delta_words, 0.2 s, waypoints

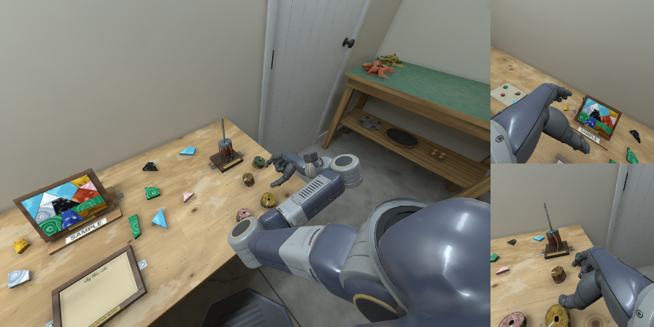R 88 488 391, -69 72 -7, -17 -8 98, 44, tips 15 6 124, 15 87 125, 6 43 74, -10 40 66, -21 39 59. L -511 310 75, 12 64 76, 99 0 -15, 96, tips 15 12 123, 21 -106 124, 4 -106 125, -13 -107 122, -28 -104 102. Base. Head -21 48. Camera 1395, 0 74 67, 100 0 0

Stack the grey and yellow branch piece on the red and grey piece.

R right 28 down 5 near 41 cw 8 tipleft 1 open 1t500500500i500500500m500500500r500500500l500501500 L right 0 tipaway 0 B500500500
